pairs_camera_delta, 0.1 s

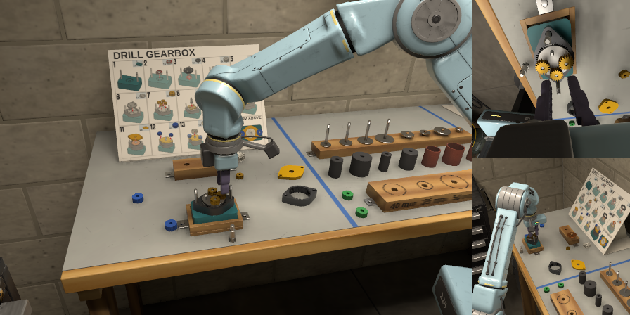R -24 58 725, -1 87 50, -24 -49 84, 22. Base. Camera 506, 1 -87 -50

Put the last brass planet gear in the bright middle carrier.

position x=+3 y=-32 z=+0 grip=+5 | base forward=+0 left=+0 turn_left=+0.0
